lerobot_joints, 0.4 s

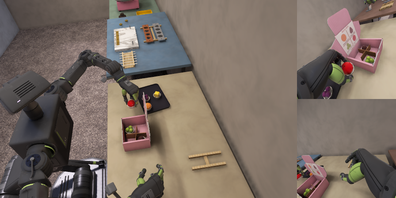R joints 86 84 -68 92 142 -49 9, 492 -343 218, 13 86 -49, 97 0 26, 24, tips 15 20 124, 15 74 125, 6 44 74, -10 40 66, -21 39 59. L joints 105 58 -87 115 99 -53 22, 451 115 114, -2 -27 -96, -75 64 -16, 28, tips 15 -17 124, 15 -76 125, 6 -44 66, -10 -42 59, -22 -41 54. Torso joints 221. Base. Camera 481 -704 923, 6 72 -69, 98 -16 -8
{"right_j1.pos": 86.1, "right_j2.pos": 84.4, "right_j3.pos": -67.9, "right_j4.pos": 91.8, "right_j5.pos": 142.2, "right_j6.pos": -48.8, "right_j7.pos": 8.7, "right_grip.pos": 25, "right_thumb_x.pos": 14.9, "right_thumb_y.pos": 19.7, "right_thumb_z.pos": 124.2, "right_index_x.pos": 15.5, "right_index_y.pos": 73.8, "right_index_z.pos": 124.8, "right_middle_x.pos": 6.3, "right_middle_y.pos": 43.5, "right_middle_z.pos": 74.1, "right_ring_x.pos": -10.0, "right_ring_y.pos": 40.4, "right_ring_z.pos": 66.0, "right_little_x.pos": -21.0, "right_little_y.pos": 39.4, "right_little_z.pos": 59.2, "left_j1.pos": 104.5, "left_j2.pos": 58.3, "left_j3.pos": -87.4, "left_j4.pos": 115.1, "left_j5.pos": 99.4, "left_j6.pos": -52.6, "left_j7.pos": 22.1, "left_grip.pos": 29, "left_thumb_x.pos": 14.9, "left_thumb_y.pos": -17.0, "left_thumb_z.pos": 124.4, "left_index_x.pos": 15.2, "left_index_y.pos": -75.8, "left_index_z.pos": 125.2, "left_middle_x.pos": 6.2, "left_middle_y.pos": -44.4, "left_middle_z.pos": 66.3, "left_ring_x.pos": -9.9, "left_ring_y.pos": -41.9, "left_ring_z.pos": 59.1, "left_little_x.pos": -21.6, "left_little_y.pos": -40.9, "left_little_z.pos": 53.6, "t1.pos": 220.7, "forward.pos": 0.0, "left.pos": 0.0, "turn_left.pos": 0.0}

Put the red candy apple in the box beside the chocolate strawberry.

{"right_j1.pos": 85.9, "right_j2.pos": 84.5, "right_j3.pos": -67.9, "right_j4.pos": 91.8, "right_j5.pos": 142.4, "right_j6.pos": -48.7, "right_j7.pos": 8.5, "right_grip.pos": 25, "right_thumb_x.pos": 14.3, "right_thumb_y.pos": 19.7, "right_thumb_z.pos": 124.3, "right_index_x.pos": 15.4, "right_index_y.pos": 73.9, "right_index_z.pos": 124.8, "right_middle_x.pos": 6.3, "right_middle_y.pos": 43.5, "right_middle_z.pos": 74.2, "right_ring_x.pos": -10.1, "right_ring_y.pos": 40.6, "right_ring_z.pos": 66.0, "right_little_x.pos": -20.7, "right_little_y.pos": 39.4, "right_little_z.pos": 59.7, "left_j1.pos": 106.9, "left_j2.pos": 43.3, "left_j3.pos": -88.2, "left_j4.pos": 115.3, "left_j5.pos": 94.8, "left_j6.pos": -52.6, "left_j7.pos": 33.5, "left_grip.pos": 14, "left_thumb_x.pos": 15.0, "left_thumb_y.pos": -22.7, "left_thumb_z.pos": 123.9, "left_index_x.pos": 15.7, "left_index_y.pos": -71.6, "left_index_z.pos": 124.6, "left_middle_x.pos": 6.2, "left_middle_y.pos": -44.5, "left_middle_z.pos": 66.4, "left_ring_x.pos": -10.0, "left_ring_y.pos": -41.3, "left_ring_z.pos": 59.3, "left_little_x.pos": -21.4, "left_little_y.pos": -41.0, "left_little_z.pos": 53.5, "t1.pos": 221.7, "forward.pos": -0.1, "left.pos": -0.1, "turn_left.pos": 0.0}
